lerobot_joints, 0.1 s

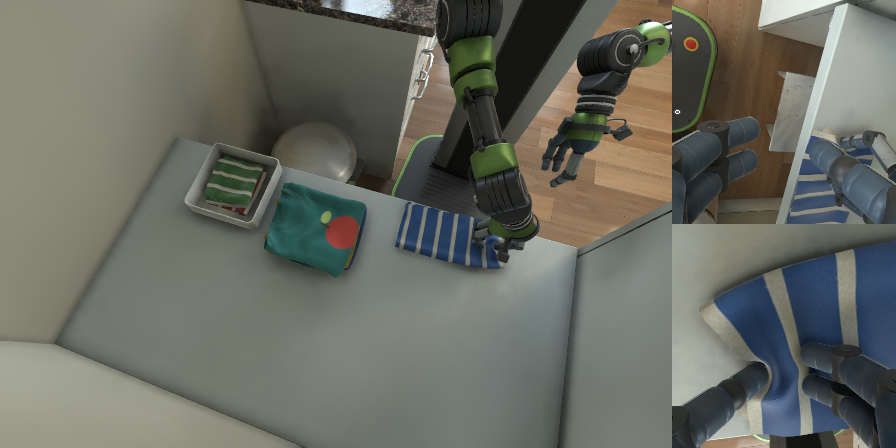R joints -33 14 67 36 -66 107, 462 89 17, 1 -5 -100, 9 -99 5, 20, tips 0 -19 145, 12 19 147, -12 19 146. L joints -49 -37 127 -53 -68 -106, 305 140 134, 27 6 -96, 93 24 28, 32, tips 0 25 146, 12 -24 147, -12 -24 147. Torso joints 767. Base. Camera 847 -91 831, -32 -20 -93, -43 90 -5
{"right_j1.pos": -32.8, "right_j2.pos": 14.0, "right_j3.pos": 66.9, "right_j4.pos": 36.0, "right_j5.pos": -66.1, "right_j6.pos": 106.8, "right_grip.pos": 16, "right_thumb_x.pos": 0.0, "right_thumb_y.pos": -18.7, "right_thumb_z.pos": 144.9, "right_index_x.pos": 11.5, "right_index_y.pos": 19.1, "right_index_z.pos": 146.5, "right_middle_x.pos": -11.5, "right_middle_y.pos": 18.7, "right_middle_z.pos": 146.4, "left_j1.pos": -48.9, "left_j2.pos": -36.6, "left_j3.pos": 126.8, "left_j4.pos": -53.2, "left_j5.pos": -67.8, "left_j6.pos": -105.6, "left_grip.pos": 25, "left_thumb_x.pos": 0.0, "left_thumb_y.pos": 25.1, "left_thumb_z.pos": 145.6, "left_index_x.pos": 11.5, "left_index_y.pos": -23.8, "left_index_z.pos": 146.7, "left_middle_x.pos": -11.5, "left_middle_y.pos": -23.8, "left_middle_z.pos": 146.5, "t1.pos": 767.2, "forward.pos": 0.0, "left.pos": 0.0, "turn_left.pos": 0.0}

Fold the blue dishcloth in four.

{"right_j1.pos": -32.7, "right_j2.pos": 14.0, "right_j3.pos": 66.6, "right_j4.pos": 34.9, "right_j5.pos": -66.4, "right_j6.pos": 107.1, "right_grip.pos": 0, "right_thumb_x.pos": 0.0, "right_thumb_y.pos": 1.3, "right_thumb_z.pos": 135.9, "right_index_x.pos": 11.5, "right_index_y.pos": 3.1, "right_index_z.pos": 140.5, "right_middle_x.pos": -11.5, "right_middle_y.pos": 2.7, "right_middle_z.pos": 140.4, "left_j1.pos": -48.9, "left_j2.pos": -36.6, "left_j3.pos": 126.8, "left_j4.pos": -53.1, "left_j5.pos": -67.9, "left_j6.pos": -105.7, "left_grip.pos": 25, "left_thumb_x.pos": 0.0, "left_thumb_y.pos": 24.9, "left_thumb_z.pos": 145.6, "left_index_x.pos": 11.5, "left_index_y.pos": -23.1, "left_index_z.pos": 146.6, "left_middle_x.pos": -11.5, "left_middle_y.pos": -23.6, "left_middle_z.pos": 146.4, "t1.pos": 766.9, "forward.pos": -0.2, "left.pos": 0.0, "turn_left.pos": 0.0}
